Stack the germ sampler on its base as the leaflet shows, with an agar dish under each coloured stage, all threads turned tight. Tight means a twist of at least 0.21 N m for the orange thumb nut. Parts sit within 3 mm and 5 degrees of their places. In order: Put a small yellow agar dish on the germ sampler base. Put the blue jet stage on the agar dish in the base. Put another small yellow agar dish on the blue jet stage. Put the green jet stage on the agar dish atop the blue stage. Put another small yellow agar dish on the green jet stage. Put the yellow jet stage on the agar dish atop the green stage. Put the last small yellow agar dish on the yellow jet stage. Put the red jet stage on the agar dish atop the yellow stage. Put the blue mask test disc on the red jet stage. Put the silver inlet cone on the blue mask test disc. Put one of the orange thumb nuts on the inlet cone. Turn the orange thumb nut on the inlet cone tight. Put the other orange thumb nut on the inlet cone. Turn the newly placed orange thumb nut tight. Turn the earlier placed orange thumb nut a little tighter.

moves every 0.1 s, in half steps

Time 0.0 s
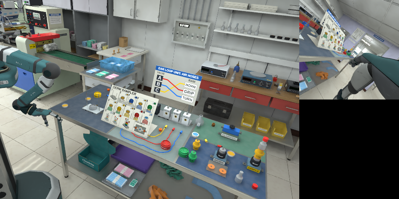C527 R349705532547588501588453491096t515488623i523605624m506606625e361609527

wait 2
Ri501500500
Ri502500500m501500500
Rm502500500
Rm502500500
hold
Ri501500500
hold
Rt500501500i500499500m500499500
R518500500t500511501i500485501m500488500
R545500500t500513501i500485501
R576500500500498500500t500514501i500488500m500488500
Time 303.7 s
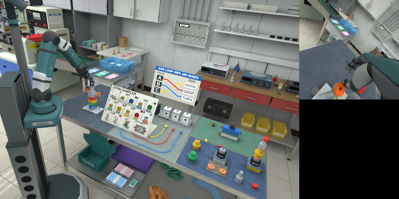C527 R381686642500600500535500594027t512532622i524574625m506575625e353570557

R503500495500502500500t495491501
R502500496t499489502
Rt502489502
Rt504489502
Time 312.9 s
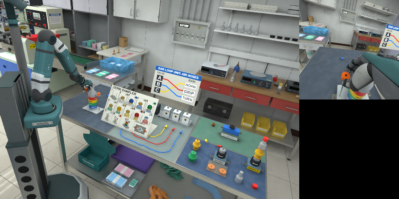C527 R377686633473589537581500558020t514528624i524564626m506561624e351567549

R499500502t500497500i500504500m500504500
R498500504493490492500t500495499i500506499m500507500
R497498505481474484500t501495500m500509502
R496498507473458473500t501497500i500502500m500505502
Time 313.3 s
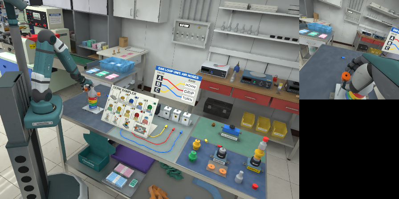C527 R377686633475593528575500566031t514523624i524570625m506568624e351567549

R496496507472450468500t501500500
R495498506472444466500
R493498505478442464500
R491498504483440462500
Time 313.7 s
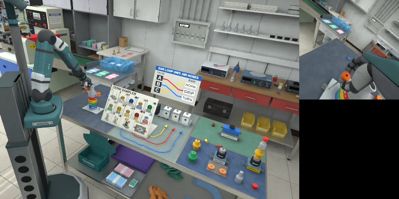C527 R377686633493600504544500590032t515523624i524570625m506570625e351567550

R492498503486440461500
R491500500491442460500
R489502499495442457500
R490502497500442455500t500504500i500495500m500495500
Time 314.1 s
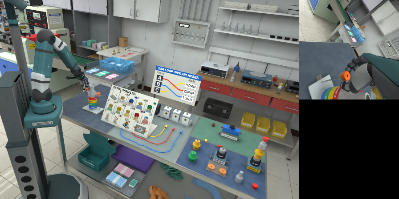C527 R376686634522597500503499600032t515523624i524570625m506570625e350567550

R491502495504446453500
R493504496507458461500i500495500m500495500
R495502497504478479500t500503501i500499500m500495500
Rm500495500
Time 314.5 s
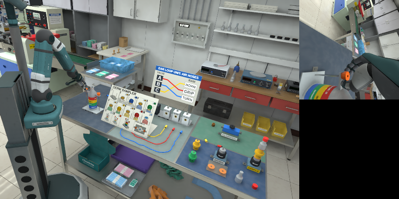C527 R376686633545588513473500596024t515527624i524566626m506565626e349567550

Rt500502499i500497499m500498499
R500502500500500500500t501514496i499491498m500493497
Rt503525491i498486496m499488494
R500498500498508508500t504529489i498485495m499486494
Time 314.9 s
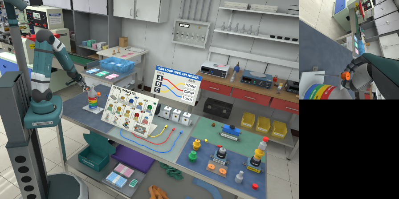C527 R376686634545588513473500596020t514529624i524564625m506563625e349567550

R504498502494526524500t504530489i498484495m499486494
R505496503494540535500m500486494
R508496502495548540500t506529488
R509496500500550540500
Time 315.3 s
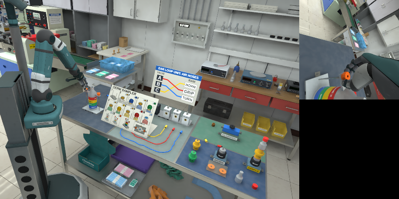C527 R376686634527596501496500600018t513529624i525563625m506562625e349567550

R507498499503552538500
R507498499506552537500
R508498497510552534500
R506500496512552533500
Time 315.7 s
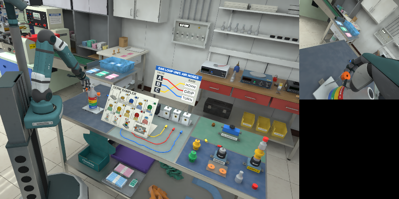C527 R377686634501600500533500595018t513529624i525562625m507562624e350567550

R506500496515552532500
R505500496519552532500t508529489
R505500494522550531500
R504502493527548531500
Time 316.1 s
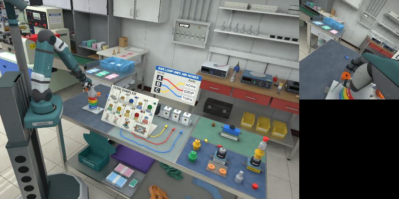C527 R377686633481597516564500577018t513530624i525562625m507562624e351567549

R502504492532548530500
R501502494528538525500t509530488i496485494
R501502498515520514500
hold
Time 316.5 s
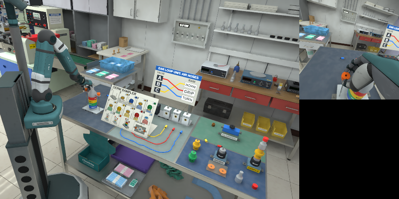C527 R377686633473588538581500558018t513529624i524563626m506561624e351567549

Rm499488496
hold
R499500502500498500500t505517495i499491497m500494498
R499500502496496498500t500502500i500499500m500499500
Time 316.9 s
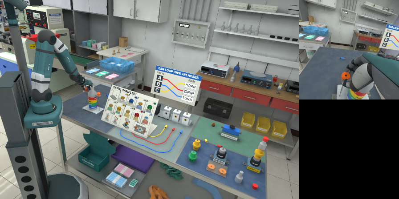C527 R377686633473588538581500558018t514529624i524563626m506561623e351567549

R499500502496496498500t500498500i500502500m500502500
Rt500497500i499504500m500504500
R498500504495490493500t500494500i500507500m501507501
R497498505481474484500t501495500m501508501
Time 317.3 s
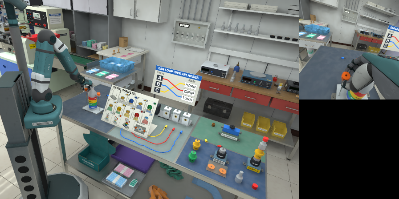C527 R377686633474590534579500562027t513525624i523568626m506566624e351567549

R496496507472460475500t501497500i500503499m500505501
R496496507472450468500t501500500
R495498506473444464500t501501500
R493498505476440463500
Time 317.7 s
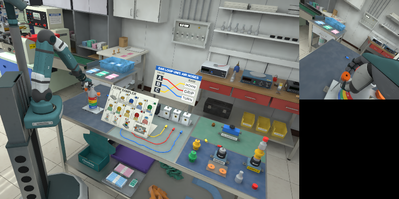C527 R377686633487599509554499584033t514523624i523571625m506571625e351567550

R493498505481440461500
R492498503486440461500
R491500500491442460500
R489502499497442458500
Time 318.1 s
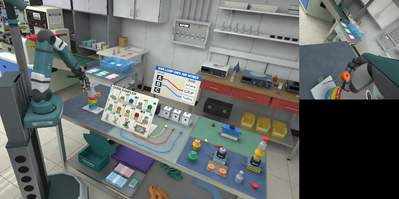C527 R376686634515599498513500599033t515523624i523571625m506571625e350567550

R490502497500444455500t500504500i500497500m500496500
R491502495504446453500
R493502496505456460500t500504500m500496500
R495502497504476479500t500504500i501497500m500496500
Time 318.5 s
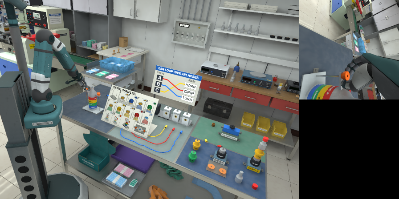C527 R376686633543589511476500597026t515527624i523568625m506567625e349567549

R498502499501494494500m500496500
Rt500499500i500497500m500501500
Rt501508498m500496499
Rt502520494i498492498m500491497
R502500501498508508500t502523492i498490497m499489495
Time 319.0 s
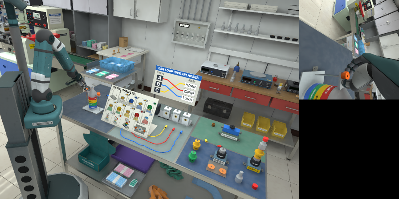C527 R376686633545588513473500596020t515530624i523566625m506564625e349567549

R504498502494524524500t502519493i499491497m499491496
R504498505495540536500t502521493i499489497m500489496
R507496504498548539500t504522492m500489496
R507496504501550538500t505526491i498488497m500489496
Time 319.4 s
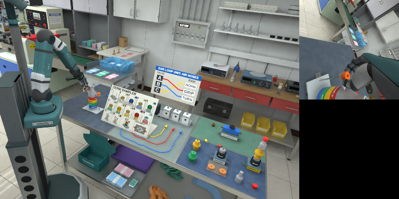C527 R376686634523597500501499600018t512531623i524564625m506563624e349567550

R508498502502550537500t507528489i498487496m499487495
R509498500506550537500t509529489
R509498500510552534500
R508498497512552533500m500488495
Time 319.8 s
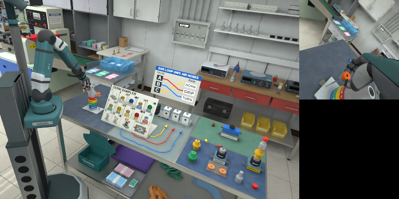C527 R376686634498600501537500593017t510531623i524563625m506562624e350567550

R506500496515552532500
R506500496519552532500t512528488
R505500494523550530500
R505502494528548530500
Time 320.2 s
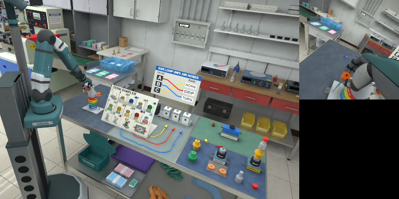C527 R377686633479596519567500574017t510532623i524564625m506563624e351567549

R505504496532548530500
R503502495528538525500
R503502499516520513500t513528488i497487495
hold
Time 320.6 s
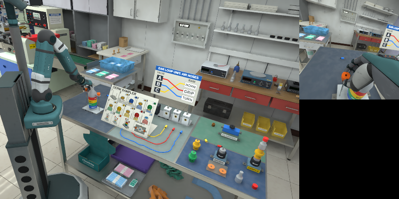C527 R377686633473588538581500558017t511532623i524564625m506562624e351567549

hold
R501500503498498499500t511523492i498489496m499491497
R500500504495496497500t504509498i499496499m500497499
R500500504496496498500t499499500i500501500m500501500
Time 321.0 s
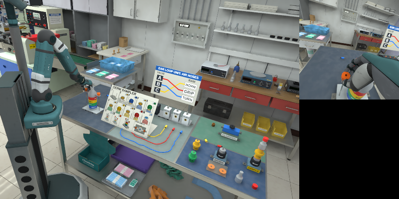C527 R377686633473589535580501560018t511530624i524565625m506562624e351567549

R500500504497496496500t499497500i500503500m500503500
R499500506488482487500t500496500i500505500m500505501
R498498508476464477500t503494500i500506500m500507501
R496496507471452469500t504494500i500502500m500504501
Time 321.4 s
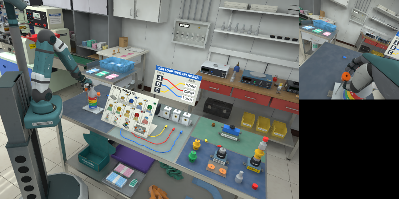C527 R377686633478595521569500573030t512525624i524571625m506569624e351567549

R495496506472446466500t503497501m500502501
R493498505476442463500
R493498505481440463500m500501500
R492500503484440461500t501501500
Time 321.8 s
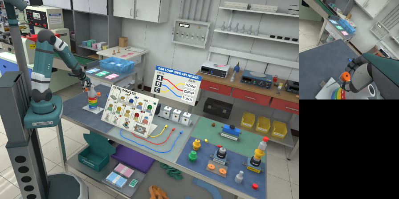C527 R377686634501600500533500594032t514523625i524570625m506570625e351567550

R491500500489442461500i500501500
R491500500494442459500
R489502499498442456500t500505500i500496500m500496500
R490502497503444454500i500496500
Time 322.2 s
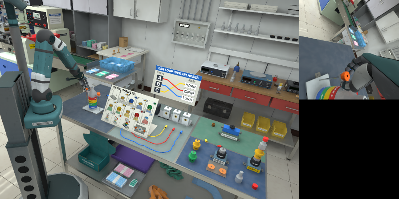C527 R376686634531595503491500600028t515526624i524568625m506568625e349567550

R491502495507450456500t500505500i500496500m500496500
R495502497506468471500t500505500i500496500m500496500
Rt500505500i500501500m500496500
Rt500505499i500498500m500499500
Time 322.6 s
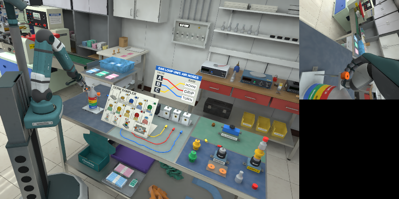C527 R376686633545588513473500596022t515529625i524567626m506565625e349567549

Rt501516495i499492498m500494498
R500502500500500500500t503527490i498486496m500489495
R500500500498502504500t503529488i498485495m500487494
R502498501495518518500t503530488i498483495m500486494
R504498505494534533500
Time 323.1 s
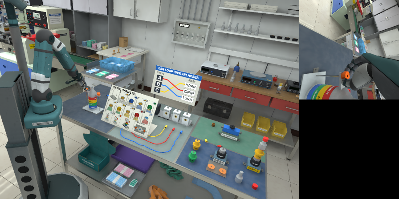C527 R376686633539592508481500598019t514531624i524565625m507564625e349567549

R507498504496546538500
R507498504498548539500
R508498502501550538500t506527489i497487495m499489495
R509498500504552536500t509529488i497487495m499488495
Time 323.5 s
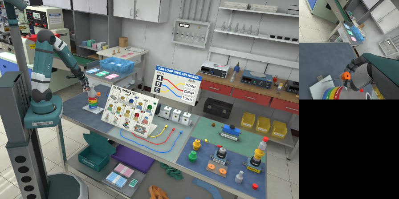C527 R376686634513599498516500599017t509531624i524563625m507563624e350567550

R507498499509552536500t511530487i497487495
R508498497512552533500m498487495
R508498497515552532500t514530488
R507498495518550531500
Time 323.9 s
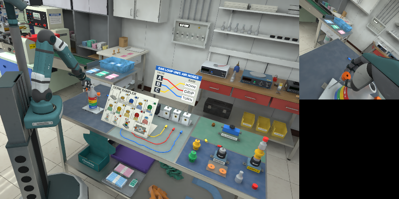C527 R376686633489599506550500587016t508532623i524563625m505563624e351567550

R507500495520550531500
R507500495525550531500
R505502494529548531500t515529488i497485495
R505502494531544527500
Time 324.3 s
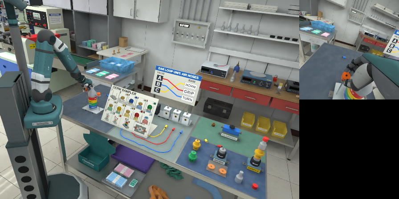C527 R377686633474592530576500565017t509532624i524564625m505563624e351567549

R505502496520528517500t516530487
hold
hold
hold
R501500503499498497500t509515495i499491497m500494498
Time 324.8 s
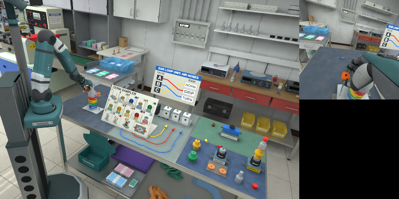C527 R377686633472588538581501558016t510532623i524565626m505562624e351567549

R500500504497496496500t499500500i500499500m500500501
R500500504497496496500t500498500i500502500m500502500
R501500503497496496500t500497500i499505500m500504500
R500500504486482488500t503493500i499507500m500508500
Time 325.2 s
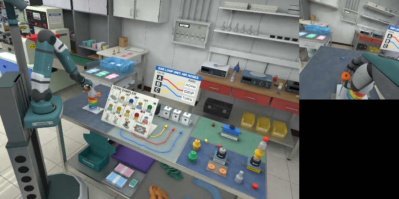C527 R377686633473590535580500561022t509529624i524567626m505565624e351567549

R499498506475464478500t505492501i500504500m501508501
R496496507471452469500t505495501m501503501
R495496506472446466500
R493498505476442463500t502501500
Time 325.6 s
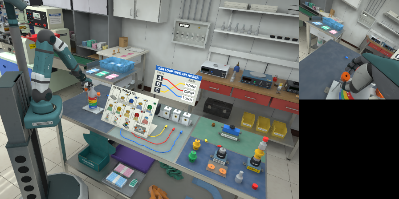C527 R377686633485598511557500582034t514522624i524571626m506571625e351567549

R493500505481440463500
R491500504484440461500
R492500503489440461500
R491500500494442459500
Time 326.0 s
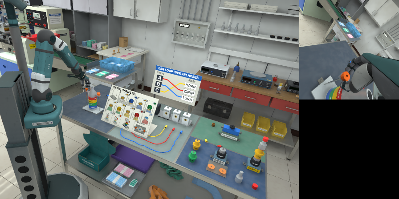C527 R377686634512599498518500598033t515523624i524571626m506570625e350567550

R490500497498442456500t500505500i500494500m501495500
R491502495503444454500
R491504495507450456500t500505500i500493500m500495500
R493502496506470471500t500504500i500498499m500495500
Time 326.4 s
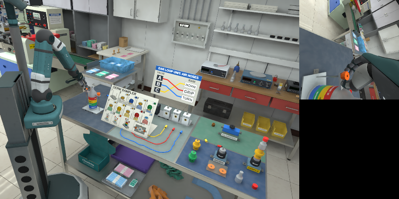C527 R376686633541591510478499598023t515528624i524566626m507566625e349567549

R496500498501488489500t500504500m500495500
Rt500505499i499494499m500498499
R500502500500500500500t501516495i498488497m499493496
Rt502521492i498486496m499490495
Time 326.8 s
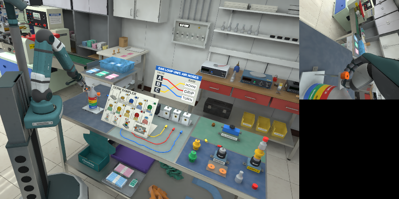C527 R376686634545588513473500596020t515529624i524565626m506563625e349567549

R500500500499502502500
R502498501495518518500t502523492i498485496m500490496
R505496503494536533500t503525491i498484495m500489496
R507496504495546540500t504527490m500489495
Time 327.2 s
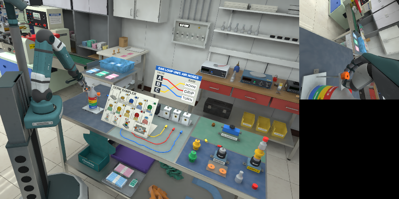C527 R376686634536593506485500599018t513530624i524563626m506562625e349567550

R508496502498548539500t506530488i497483494m499488495
R507496499502550537500
R507496499504550536500t509530488
R510498498508552533500t512530488m500487495
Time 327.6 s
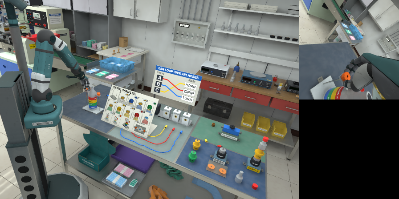C527 R376686634509600498520500598017t507530623i525561625m506562624e350567550

R509498496512552533500
R510498494515552532500t516530488i497487495m499486494
R508500493517552533500
R508500493520552531500t520529489i496486495
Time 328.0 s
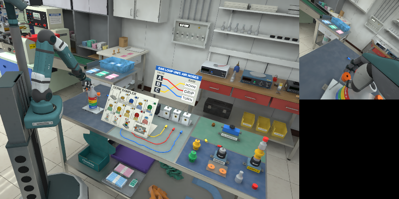C527 R376686634487599509554500584014t503533622i525561625m506563625e351567550

R509500491525550531500
R507500490529548531500t524526489i496484493
R504502493531544527500t514524491i497484494
R502502496520528517500
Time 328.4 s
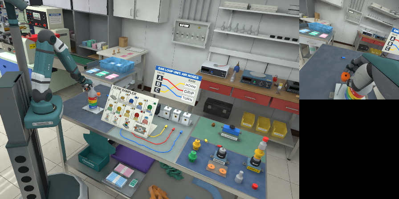C527 R377686633473590534579500562009t503538621i525562626m506561624e351567549

hold
hold
hold
R497500501499496497500t514515495i496487495m500491496
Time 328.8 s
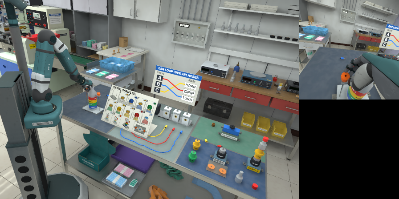C527 R377686633472588538581501558006t502541619i525562626m506560624e351567549

R496498503496494495500t510501501i498497498m500500499
Rt507486504i499508499m501510501
R496494503t506480504i499512499m500513501
R496472503t508479504i500511500m500512502
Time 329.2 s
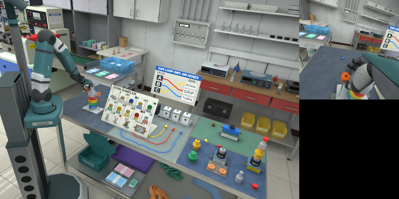C527 R377685633473589535580501560031t507526623i524571625m506571625e351567549

R503448499499498497500t513485502i500506500m500506501
R522432491493494492500t508495501m500501500
R544434484488490485500t504500500
R557452480483486480500t500502500
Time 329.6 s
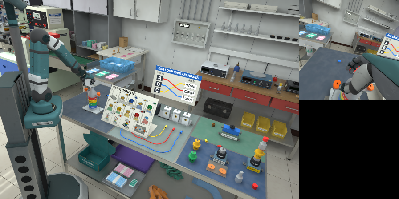C527 R383672631478593529577498564042t516518624i524575625m506574625e347564538

R565472474480484478500
R569480470478484477500
R571482466478482477500
R568486463477482479500
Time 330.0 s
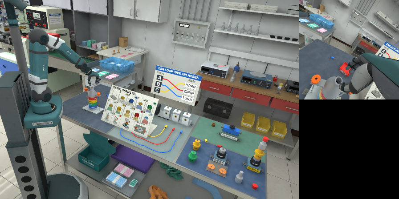C527 R397668624491599512568497573041t516519624i524575625m506574625e347564535

R564496463478482482500
R550518467482486486500
R537542476488490489500
R520558488494494495500
